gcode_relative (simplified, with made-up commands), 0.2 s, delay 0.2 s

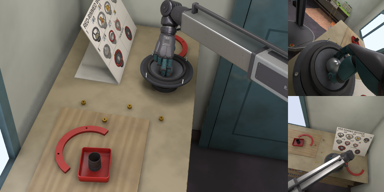R 676 -323 93, -1 0 -100, -22 98 0, 56, tips 15 12 122, 24 83 123, 6 83 123, -8 31 78, -18 32 70. Base. Camera 383 818 1059, 23 -68 -70, -92 -37 7

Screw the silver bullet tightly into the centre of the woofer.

G91 G1 X-0.4 Y0.2 Z-0.1 A0.0 B0.0 C0.3 S44.2
M100 (thumb) 0.5 -0.5 -0.7
M100 (index) -0.4 -0.9 0.1
M100 (middle) 0.0 -2.6 -0.4
